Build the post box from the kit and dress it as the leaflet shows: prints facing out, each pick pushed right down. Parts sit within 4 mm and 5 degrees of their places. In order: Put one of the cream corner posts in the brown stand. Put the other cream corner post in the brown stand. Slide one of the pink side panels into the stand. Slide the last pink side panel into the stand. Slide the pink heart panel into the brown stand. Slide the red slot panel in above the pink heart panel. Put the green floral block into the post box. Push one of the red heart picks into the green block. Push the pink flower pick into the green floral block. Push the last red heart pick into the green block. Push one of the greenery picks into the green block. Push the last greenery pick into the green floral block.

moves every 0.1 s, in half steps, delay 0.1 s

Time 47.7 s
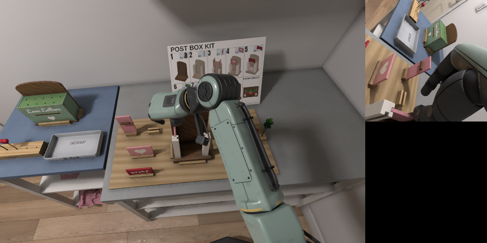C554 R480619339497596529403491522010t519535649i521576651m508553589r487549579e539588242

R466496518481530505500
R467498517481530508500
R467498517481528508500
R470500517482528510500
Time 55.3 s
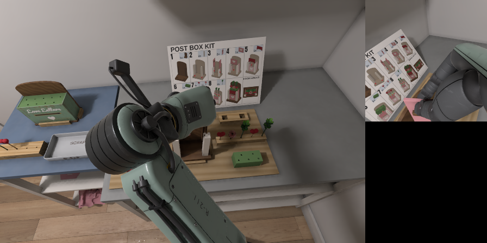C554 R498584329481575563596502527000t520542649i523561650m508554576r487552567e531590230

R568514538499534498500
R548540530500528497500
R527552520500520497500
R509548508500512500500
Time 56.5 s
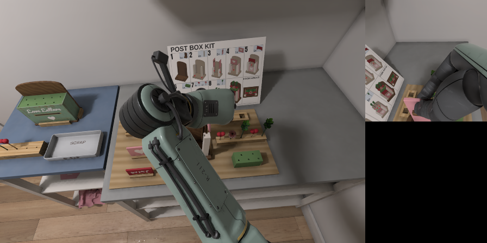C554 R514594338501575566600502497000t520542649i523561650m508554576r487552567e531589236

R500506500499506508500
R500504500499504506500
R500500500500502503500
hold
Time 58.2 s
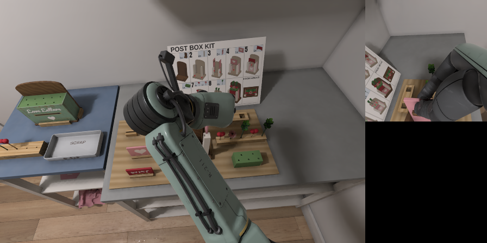C554 R514597338498576566599509492000t520542649i523561650m508554576r487552567e531589237

R499568498
R500578500
R500586500
R500584500
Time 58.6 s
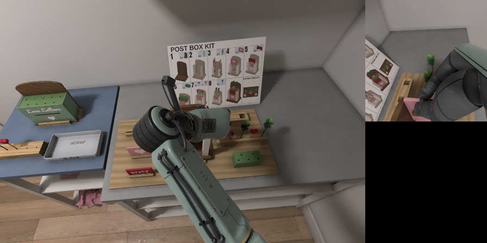C554 R514613338499576565600507494000t520542649i523561650m508554576r487552567e534590233

R500574497
R500560497
R500542500
R500528500
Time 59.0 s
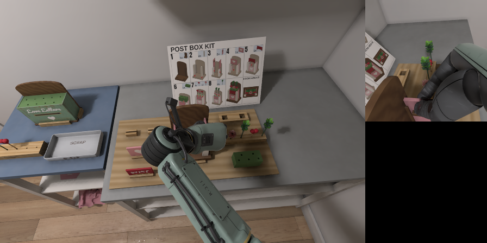C554 R514628338499575566600507494000t520542649i523561650m508554576r487552567e536591230

R500514500
hold
hold
R500498500t502508498i500497499
Rt499500500i500501500
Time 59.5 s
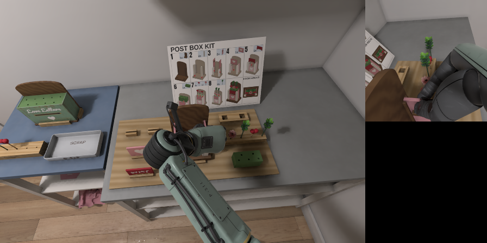C554 R514631338498575566600507494000t520542649i523561650m508554576r487552567e536591230

R500498500t500499500
R500496500
Rt501500500i500502501
Ri500503501
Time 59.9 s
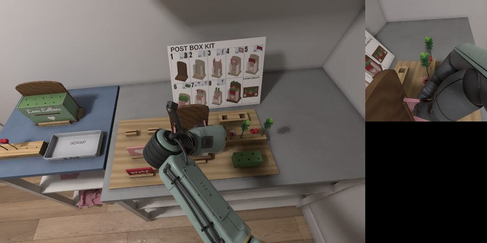C554 R514630338498576565600507494000t520539649i523561650m508554576r487552567e536591230

Rt501497499i499507501m500500501r500500501
Rt500493499i498514500m500499506r500498505
Rt500490499i497519499m500499507r500499506
Rt499494500i498513499m500500507r500499506
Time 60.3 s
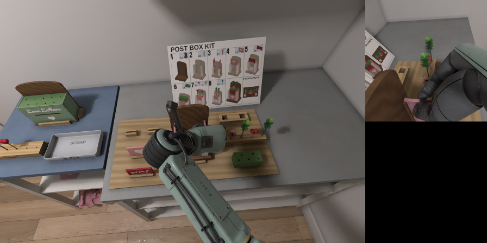C554 R514630338498576565600507494004t520537649i522566651m508554577r487551569e536591230

Rt499498500i499505499m500500504r500499506
Rt500499500i500501500r500499505
Rt499500500m500500503r500498505
Rt500501500
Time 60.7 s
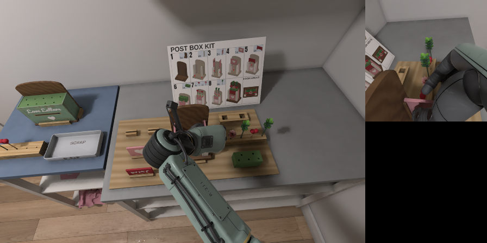C554 R514630338498576565600507494016t519531649i521579650m508553584r487550577e536591230

Rt500502500m500500503
Rt500503500m500500502
Rt500502500m500500502
hold
R500498500t500501500i500498500m499499502
R500482500
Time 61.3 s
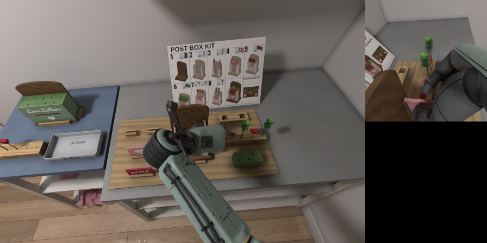C554 R514630338498576565600507494014t520533648i521580650m508553588r487548580e536591230

R500462500t500505499i500495499m500499499r500500499
R489452499496492501500t500502500i500498500m500500501r500500501
R476450499492484499500i500497500m500501500r500501500
R459456500487476497500t501505499i501494499m500500498r500500498
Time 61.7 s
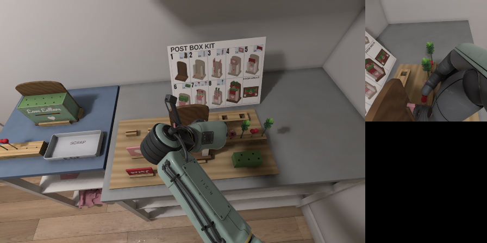C554 R513623338496576564600508496008t520536648i521576650m508552589r487548579e535591230

R445468499485472497500t500501500i500499500m500500501r500500499
R439480499482468497500i500501500m500500501r500500501
R441486497481466495500t499498501
R443490498482468494500r500500501
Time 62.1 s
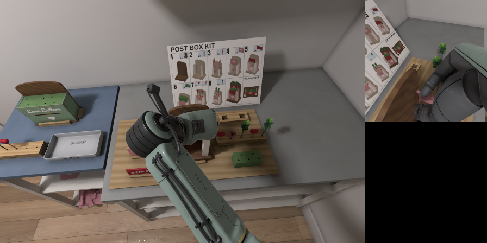C554 R502616337486583553598506516006t520538648i521574650m508552589r487548579e532590233

R446494498484468493500
R448496499485466492500
R449500501485466492500
R449500501485468492500
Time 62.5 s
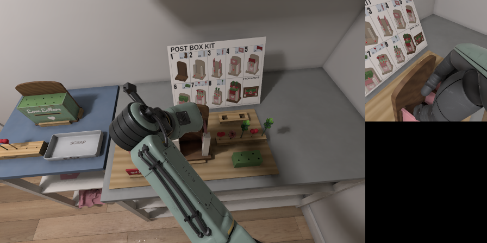C554 R489615336480590538592504540008t519537649i521575650m508553590r487549580e528588236

R450502500485468489500
R450506500487466487500
R450506500488466489500
R451508497490468488500
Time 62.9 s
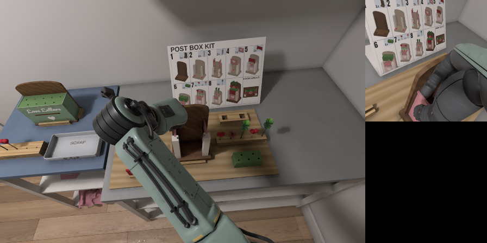C554 R478616335481596522579501561008t519537649i521575650m508553590r487548580e524586240

R452510498490468485500
R452514498490468485500
R449516498491468486500
R452518498493466485500
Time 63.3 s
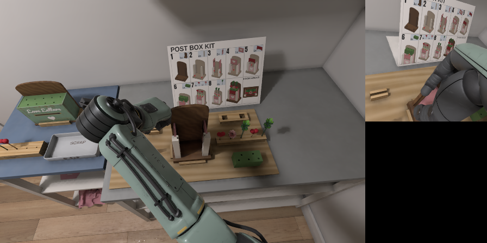C554 R467618334488599510562499579008t519537649i521575650m508553590r487548580e518584243

R453522497494466484500
R452528496496468485500
R453532497496468485500
R456540497497466484500
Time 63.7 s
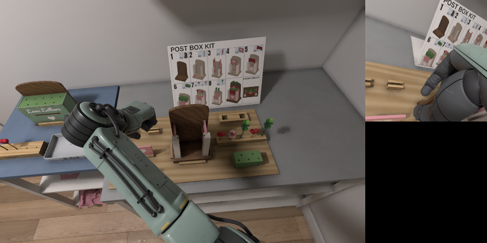C554 R457624333499600504540497592008t519537649i521575650m508553590r487548580e513581245

R461546496500466484500
R468552496500468484500
R475556498501472486500
R485552497502476490500
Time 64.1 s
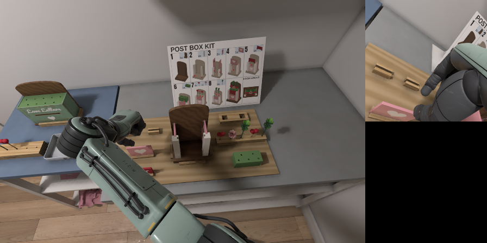C554 R449634332512599503515495599008t519537649i521575650m508553590r487548580e509579246

R493542498502482493500
R499524498
R500506500500498500500
hold
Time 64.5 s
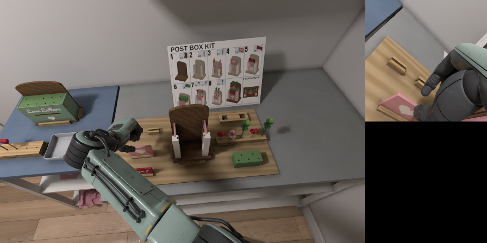C554 R447643332518598506501494600008t519537649i521575650m508553590r487548580e508579245

R501500502
R501504502
R500520500
R500534500501500502500
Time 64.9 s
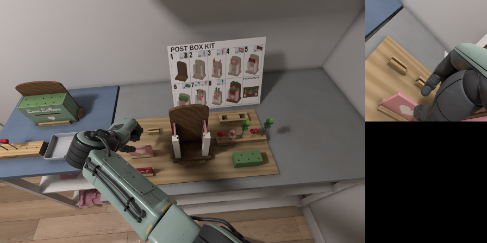C554 R447643332517598506501494600008t519537649i521575650m508553590r487548580e508579245

R502538499
R502534499
R500520500
hold
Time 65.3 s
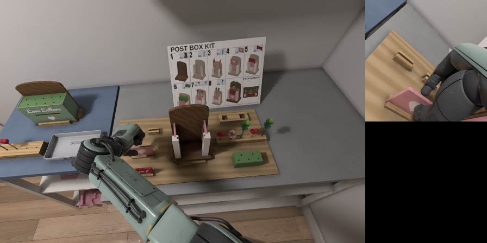C554 R447651332517598506501494600008t519537649i521575650m508553590r487548580e507578246

hold
Rt500502500i499499500
Rt500506500i500496500
hold
Rt500505500i500496500
Rt500505500i500496500
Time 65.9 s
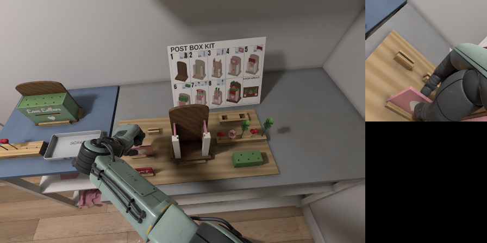C554 R447651332517598506501494600002t519541649i521572650m508553590r487548580e507578246

Rt500504500i500496500
Rt500505500i501495500
Rt500505500i501495500
Rt500502499i500498499
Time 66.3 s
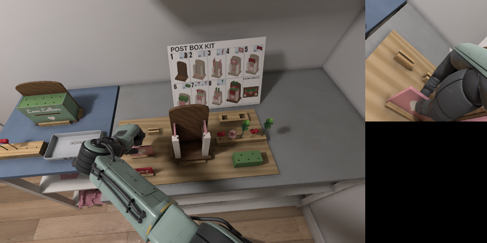C554 R447651332517598506501494600000t519546649i522569650m508553590r487548580e507578246

Rt501506498i501495498m500500498r500500498
Rt501509496i501491496m500499496r500500496
Rt501510497
Rt501510497i502490497m500500496r500500496
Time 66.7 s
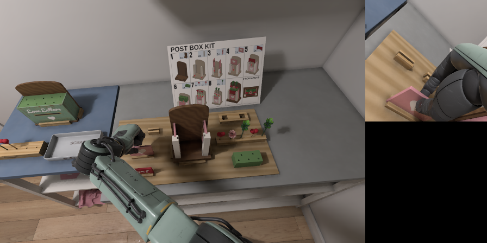C554 R447651332517598506501494600000t520547649i522568650m508553588r487549578e507578246

Rm500500496r500500497
Rm500500496r500500497
Rm500500496r500501497
hold
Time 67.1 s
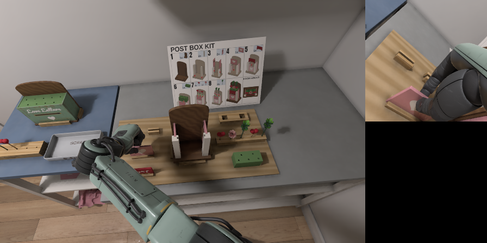C554 R447651332517598506501494600000t520547649i522567650m508552583r487549574e507578246

R499496498m500500496r500501497
R500480497
R503462495m500500497r500501497
R515456480m500501497
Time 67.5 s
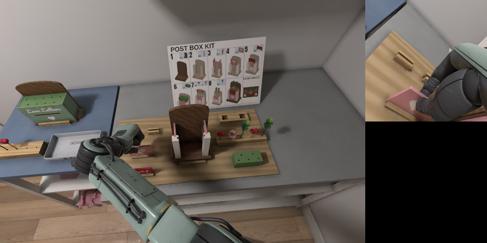C554 R447649332517598506501493600000t520547649i522567650m508552579r487550570e508579246

R529458463
R543456449m500501498r500501499
R551454442
R561450442
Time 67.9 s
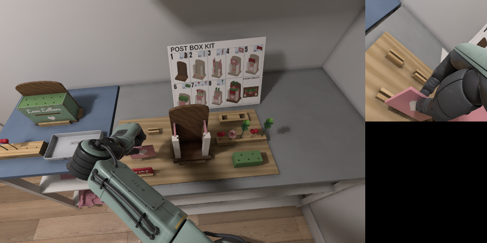C554 R452640325516598507501493600000t520547649i523567650m508553576r487551568e516584238

R568446444
R574442454499500498500
R583438468
R586436491
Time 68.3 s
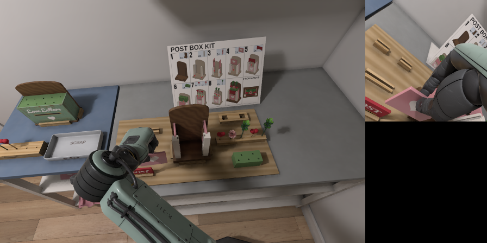C554 R464629314516599507501493600000t520547649i523567650m508554575r487551568e529590228

R585436515
R580440540
R575446560
R563456567
